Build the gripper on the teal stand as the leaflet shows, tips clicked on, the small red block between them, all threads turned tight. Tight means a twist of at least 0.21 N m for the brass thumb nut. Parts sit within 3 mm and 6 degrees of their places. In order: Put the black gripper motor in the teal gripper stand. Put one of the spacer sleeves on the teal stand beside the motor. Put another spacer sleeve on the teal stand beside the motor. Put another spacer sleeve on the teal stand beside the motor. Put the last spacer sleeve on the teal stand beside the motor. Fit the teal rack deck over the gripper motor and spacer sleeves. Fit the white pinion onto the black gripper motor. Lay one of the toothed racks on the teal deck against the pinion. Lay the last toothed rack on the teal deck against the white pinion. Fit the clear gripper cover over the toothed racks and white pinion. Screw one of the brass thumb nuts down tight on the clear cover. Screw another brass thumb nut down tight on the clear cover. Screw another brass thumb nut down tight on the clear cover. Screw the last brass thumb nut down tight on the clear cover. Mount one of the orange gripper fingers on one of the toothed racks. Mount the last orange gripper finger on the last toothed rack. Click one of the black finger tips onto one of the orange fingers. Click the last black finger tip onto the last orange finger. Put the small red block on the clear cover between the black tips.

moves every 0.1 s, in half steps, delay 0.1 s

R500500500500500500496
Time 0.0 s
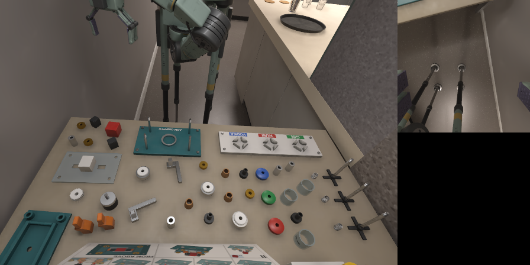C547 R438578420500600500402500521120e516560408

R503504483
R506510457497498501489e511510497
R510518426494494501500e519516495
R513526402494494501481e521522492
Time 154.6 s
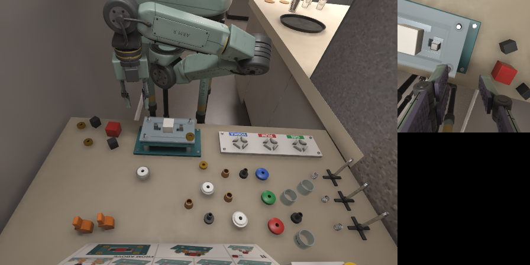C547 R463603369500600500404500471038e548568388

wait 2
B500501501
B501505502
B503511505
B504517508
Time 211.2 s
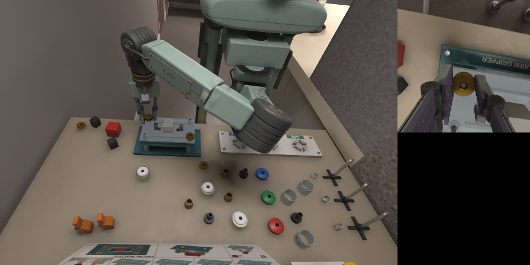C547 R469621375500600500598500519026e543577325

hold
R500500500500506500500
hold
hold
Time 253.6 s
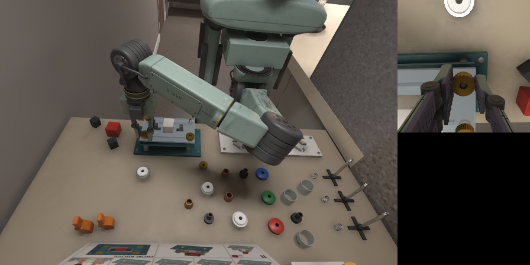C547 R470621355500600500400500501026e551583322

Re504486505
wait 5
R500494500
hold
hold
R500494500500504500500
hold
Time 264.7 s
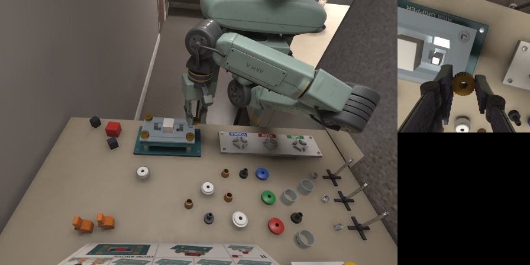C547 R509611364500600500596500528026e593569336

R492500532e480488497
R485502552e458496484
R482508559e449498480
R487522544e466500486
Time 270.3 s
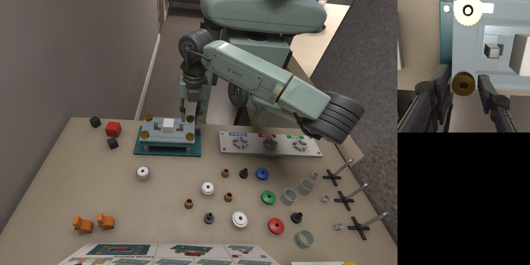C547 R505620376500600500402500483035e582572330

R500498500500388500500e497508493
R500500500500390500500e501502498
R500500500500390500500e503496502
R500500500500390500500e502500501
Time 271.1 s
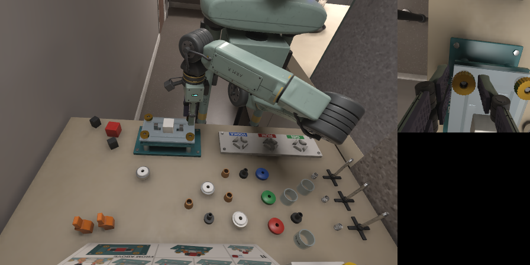C547 R505620376500600500524500403035e582572330

R500500500500390500500e498502499
R500500500500390500500e496506495
R500500500500386500500e502496504
R500500500500390500500e504492505
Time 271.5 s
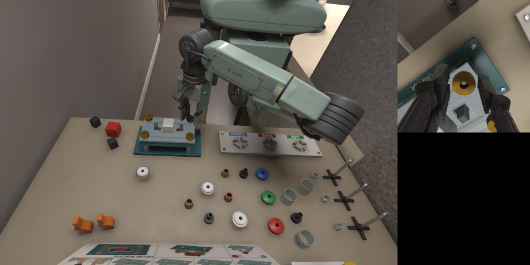C547 R505620376500600500587500451035e582572330

R500500500500386500500e502498501
R500500500500388500500e502498501
R500500500500394500487e515472521
R500500500500408500500e522456533
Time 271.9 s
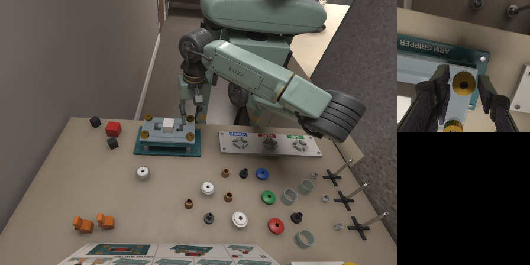C547 R505620376500600500595500530035e583571331

R500500500500426500500e511478516
R500500500500458500500e499504497
hold
hold
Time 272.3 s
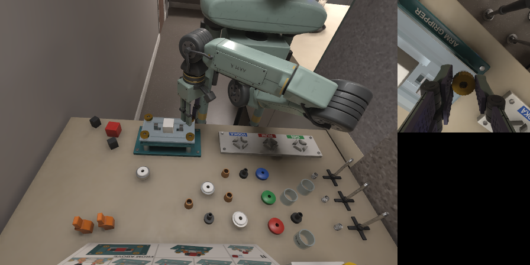C547 R505620376500600500573500569027e585566334

R498500499500502500493
R498500499500500500504
hold
hold
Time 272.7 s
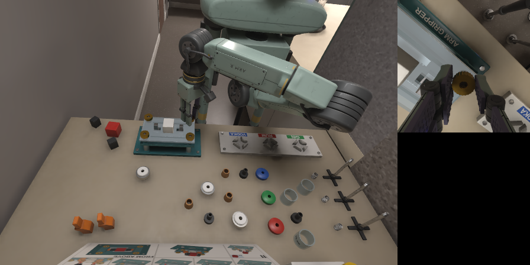C547 R505620376500600500573500569026e585567334

R500500500500528500500
R500500500500558500500
R500500500500586500500e465560457
R500500500500602500500
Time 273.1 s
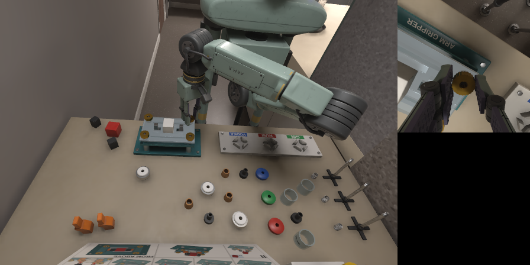C547 R505620376500600500589500546026e583570332

R500500500500610500500e463560465
R500500500500610500500e477536481
R500500500500612500500e491516492
R500502500500610500500e502500501
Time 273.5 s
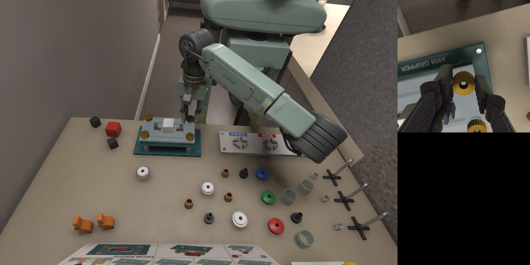C547 R505620376500600499595500468026e576582324

R500502500501610498500e505494503
R500502500501610498500e503500499
R500502500500612500500e498504499
R500502500500612500500e503500499
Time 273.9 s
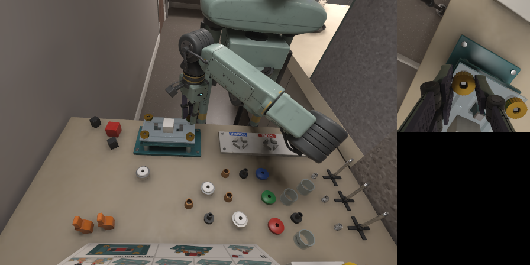C547 R505620376500600500542500409026e576582324

R500500500500612500500e503496502
R500500500500612500500e500500500
R500500500500612500500e500500500
R500500500500610500500e503496502
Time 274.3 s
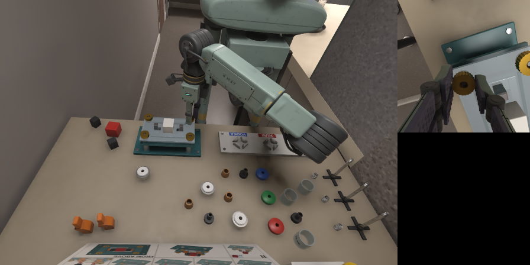C547 R505620376500600500462500408026e576582324

R500500500500610500500e497504498
R500500500500610500500e497506498
R500500500500612500500e502498501
R500500500500612500500e500500500
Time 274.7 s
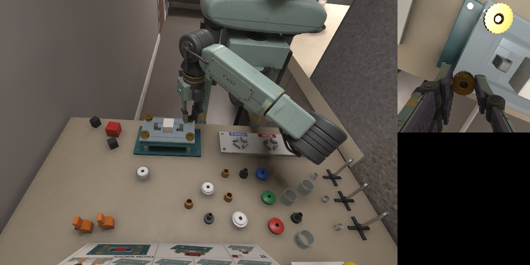C547 R505620376500600500406500465026e576582324

R500502500500610500500e496502500
R500502500500610500500e499498502
R500500500500610500500e502494504
R500500500500612500500e500500500
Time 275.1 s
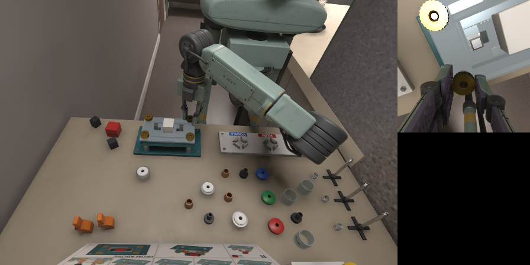C547 R505620376500600500410500544026e576582324

R500500500500610500500e497500501
R500500500500610500500e501496503
R500500500500610500500e498502499
R500500500500610500500e491510495
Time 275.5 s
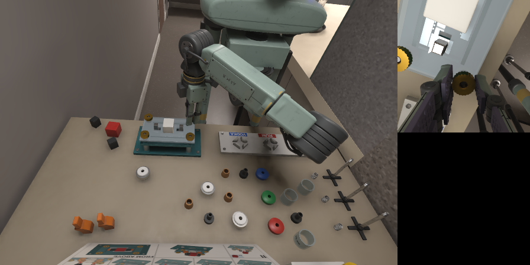C547 R505620376500600500471500596026e576582324

R500500500500592500500
R500500500500572500510e474536484
R500500500500540500509
hold
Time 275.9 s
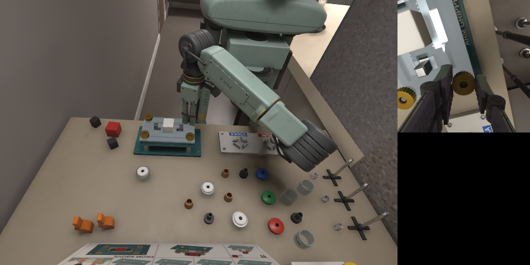C547 R505620376500600500531500595028e572587322

hold
R500502500500494500500
R500502500500472500500
R500500500500446500500
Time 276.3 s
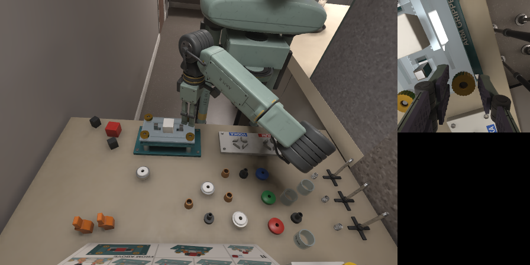C547 R505620376500600500531500595036e572588322

R500498500500418500500e542440528
R500498500500398500500
R500500500499388502500
R500500500500388500500e525464525
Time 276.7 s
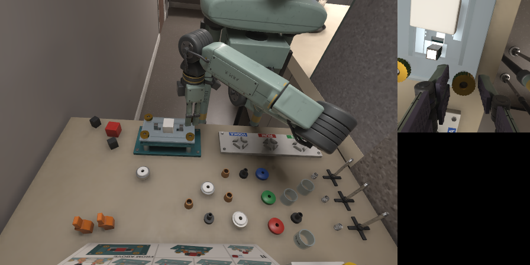C547 R505620376500600500467500595036e579577327

R500500500500390500500e505496503
R500500500502392501500e499510494
R500500500500390500500e503500499
R500500500500390500500e503496502
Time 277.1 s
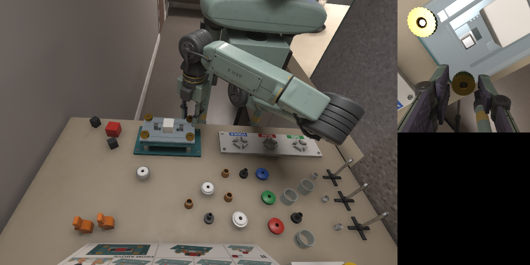C547 R505620376500600500409500541035e582572330

R500500500500390500500e500502500
R500500500500388500500e498506496
R500500500500388500500e498506496
R500500500500388500500e502498501
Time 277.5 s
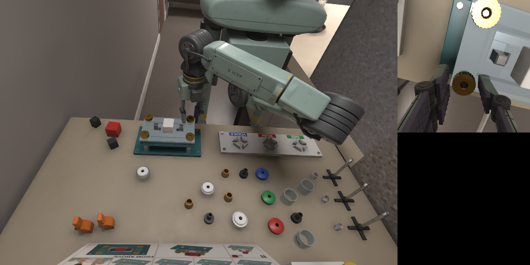C547 R505620376500600500408500462035e582572330

R500500500500388500500e502498501
R500500500500390500500e498502499
R500500500500390500500e496508495
R500500500500388500500e501498503
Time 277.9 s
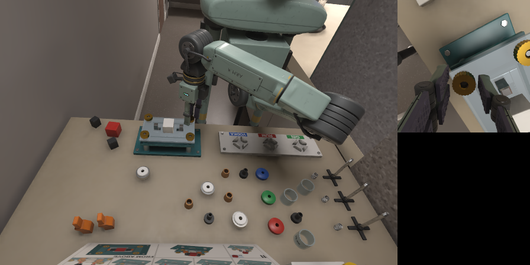C547 R505620376500600500465500406035e582572330

R500500500500388500500e502494504
R500500500500388500500e500500500
R500500500500388500500e501498503
R501500498500386500500e503494507
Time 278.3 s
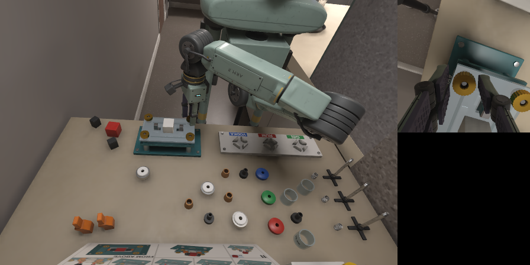C547 R505620376500600500545500411035e582572330

R500498500500390500500e500498500
R500500500500390500500e496506495
R500502500500390500500e495506497
R500500500500390500500e501498503
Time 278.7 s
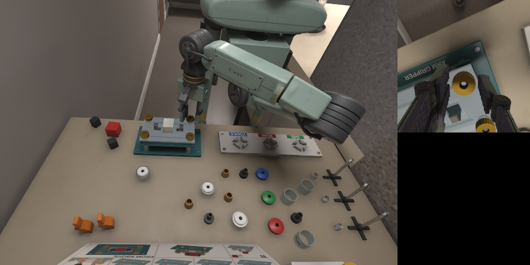C547 R505620376500600500596500472035e582572330

R500498500500388500500e509478515
R500500500500390500486e509478515
R500500500500406500500e513476517
R500500500500430500500
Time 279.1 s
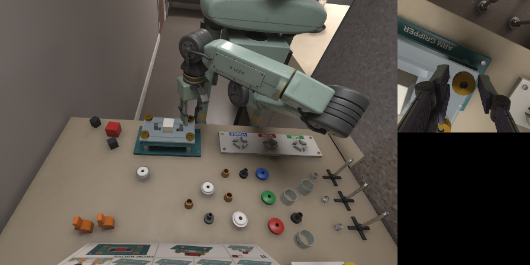C547 R505620376500600500587500550033e584569332

R500500500500458500500
hold
hold
R500500500500500500493
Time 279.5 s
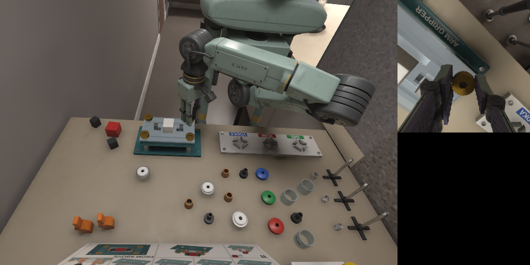C547 R505620376500600500571500570027e586564336

R498500499500500500504
hold
hold
R500500500500530500500e489526479
R500500500500562500500
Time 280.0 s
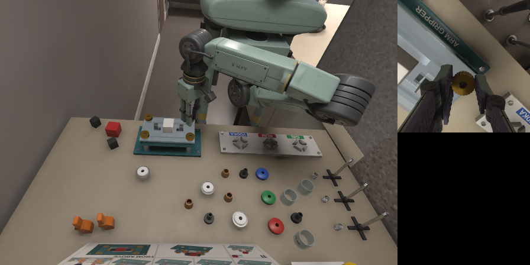C547 R505620376500600500573500569026e586564336

R500500500500590500500e466564453
R500500500500610500500
R500500500500618500500e457568459
R500500500502620501500e474546477
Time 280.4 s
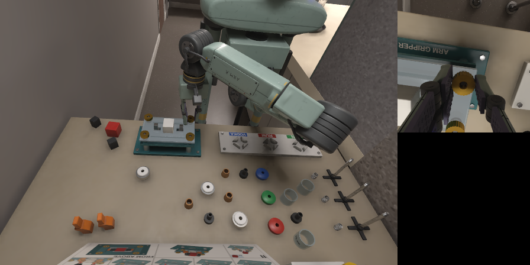C547 R505620376500600499600500505026e579576327

R500500500501618498500e488520488
R499500502500618500500e497504498
R500500500500620500500e500500500
R502500501500620500500e503498502
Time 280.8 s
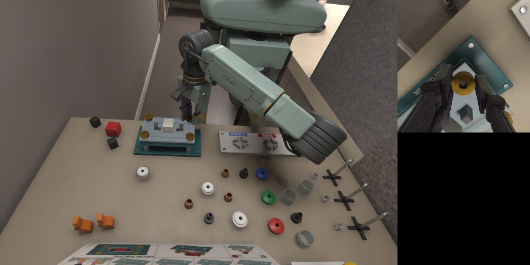C547 R505620376500600500568500427026e576582324

R502500501500620500500e502500501
R502500501501622498500e498502499
R502500501501620498500e497498501
R502500501500618500500e499498502
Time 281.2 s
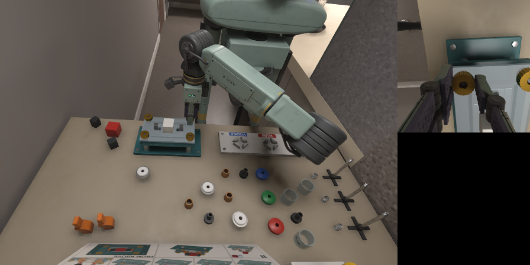C547 R505620376500600500486500401026e576583324

R502500501500618500500e500500500
R502500501500620500500e500502500
R502500501498620499500e499496502
R502500501498620499500e499496502
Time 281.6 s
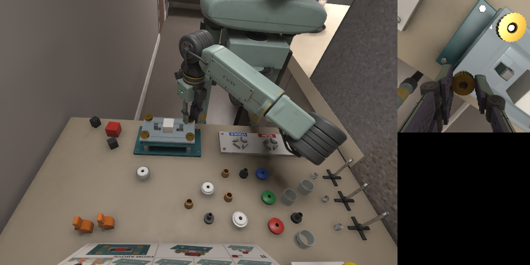C547 R505620376500600500416500446026e576583324

R502500501500620500500e501496503
R503500499501620498500e502498501
R501500498500622500500e499500502
R501500498500618500500e501498503
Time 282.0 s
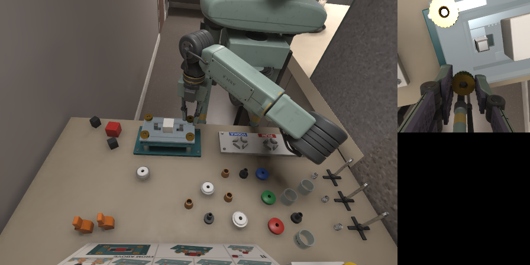C547 R505620376500600500405500531026e576582324

R500500500498620499500e500496500
R500500500498620499500e497500498
R500500500500622500500e500500500
R500500500500616500500e488516493
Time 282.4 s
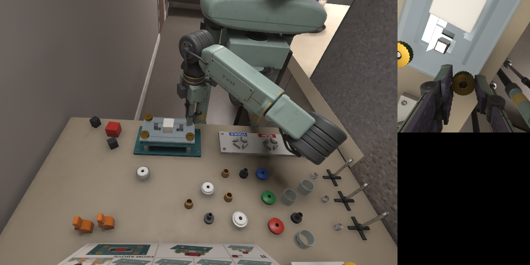C547 R505620376500600500463500593026e576583324

R500500500500600500500
R500500500500576500510
R500500500500544500508
R500500500500516500500
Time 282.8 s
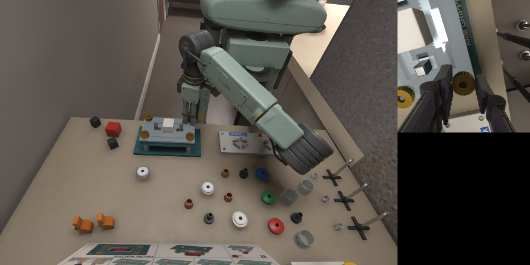C547 R505620376500600500528500596029e571589321

hold
R500500500500496500500
R500500500500472500500e518476509
R500500500500444500500
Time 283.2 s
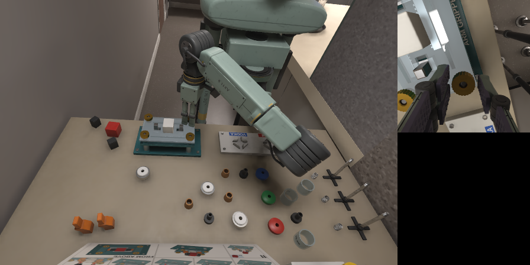C547 R505620376500600500528500596035e570591321

R500500500500416500500
R500500500500400500500e551430536
R501500498500392500500
R500500500500390500500e533452530
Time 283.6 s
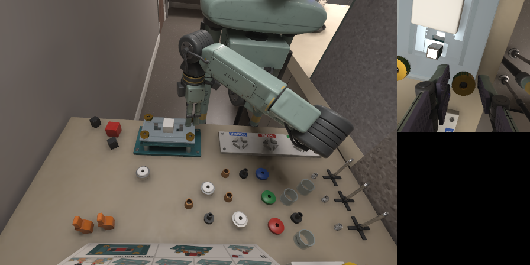C547 R505621376500600499465501594035e578579326

R500500500502390501500e511488509
R500500500501390503500e505498503
R500498500500390500500e502498501
R500498500500390500500e499504497
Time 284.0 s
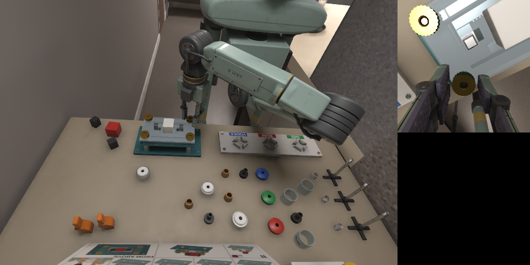C547 R505621376500600500407500538035e582572330

R500500500500390500500e496508495
R500500500500390500500e503498502
R500500500500390500500e502494504
R500500500500386500500e500500500
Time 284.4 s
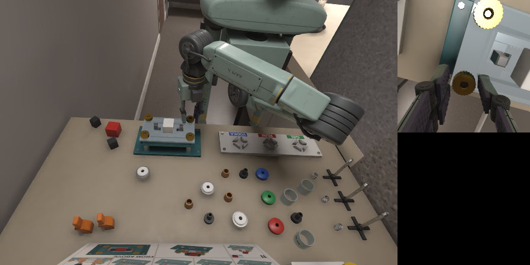C547 R505620376500600500409500458035e582572330

R500500500500390500500e502498501
R500500500500388500500e503496502
R500500500500390500500e500500500
R500500500500390500500e498506496
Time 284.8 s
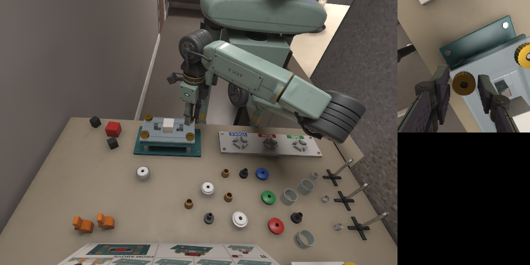C547 R505620376500600500468500405035e582572331

R500500500500386500500e498506496
R500500500500390500500e502498501
R500500500500388500500e502498501
R500500500500388500500e498502499
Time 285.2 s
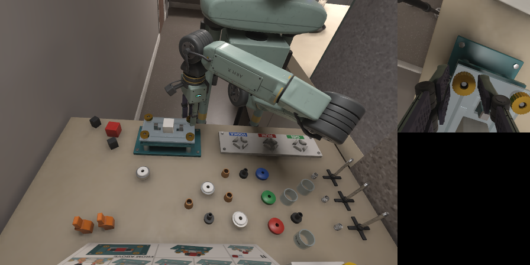C547 R505620376500600500547500412035e582572330

R500500500500388500500e495506497
R500500500500390500500e501496503
R500500500500388500500e502494504
R500500500500388500500e504492505
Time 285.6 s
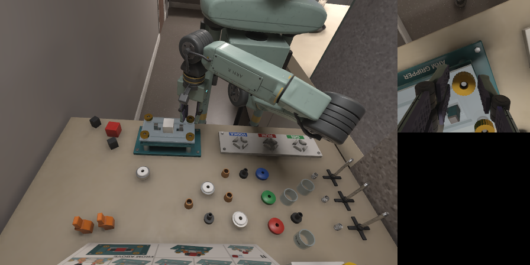C547 R505620376500600500597500475035e582572330

R500500500500388500500e504494505
R500500500500390500487e513474520
R500500500500408500500
R500500500500426500500e524454538
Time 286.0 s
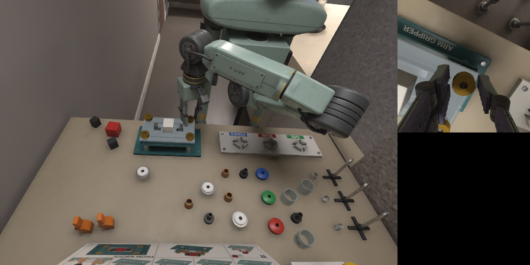C547 R505620376500600500586500552032e584569332

R500500500500458500500
hold
hold
R500500500500500500493
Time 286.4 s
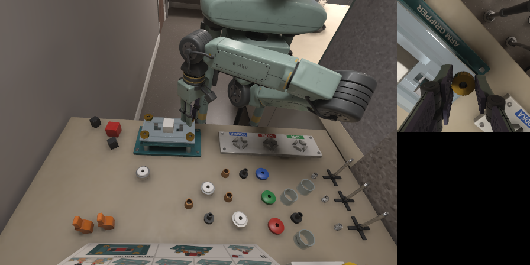C547 R505620376500600500569500572026e587563338

R500500500500500500504
hold
hold
R500500500500528500500
R500500500500558500500e479540466
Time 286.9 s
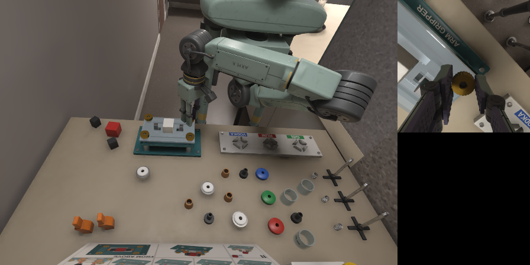C547 R505620376500600500569500572026e587563338

R500500500500586500500
R500500500500600500500e460570450
R500500500500610500500
R500500500500610500500e463560465
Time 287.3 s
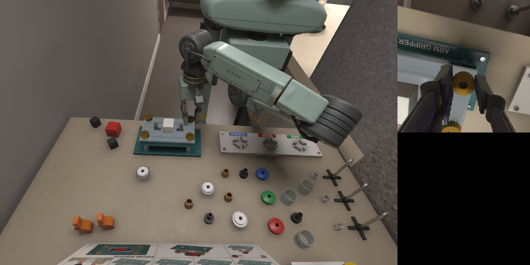C547 R505620376500600499599500514026e581574329

R500500500501612498500e476538478
R500500500501610498500e491514492
R500500500500612500500e502500501
R500500500500612500500e502500501
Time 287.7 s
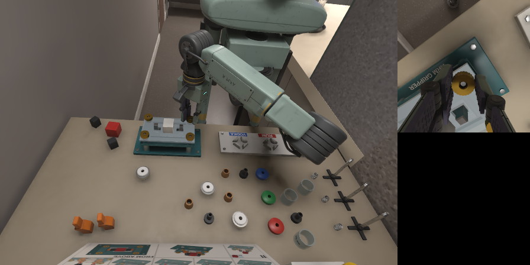C547 R505620376500600500578500437026e576582324

R500500500500612500500e498502499
R502500501500610500500e502498501
R502500501500612500500e502494504
R502500501501610498500e500500500
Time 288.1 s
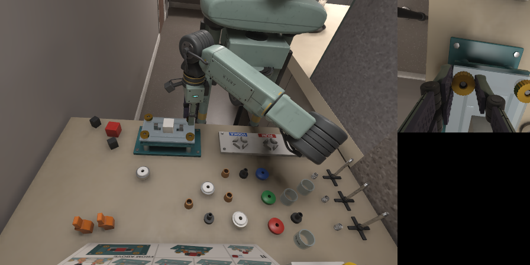C547 R505621376500600500507500400026e576582324

R502500501501612498500e499498502
R502500501500612500500e502494504
R502500501500612500500e498502499
R502500501500610500500e497506498
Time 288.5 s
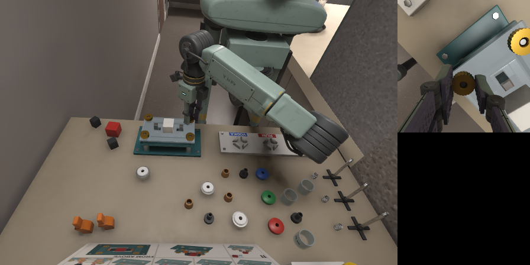C547 R505621376499600500431500427026e576582324

R502500501498610499500e499496502
R502500501498610499500e497498501
R502500501500610500500e498504499
R503500499501610498500e502500501
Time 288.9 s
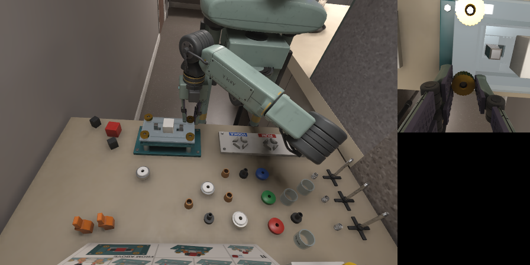C547 R505621376500600499400500500026e576582324

R502500501501612498500e505492503
R500500500498612499500e500496500
R501500498498612499500e500498500
R501500498500610500500e497506498
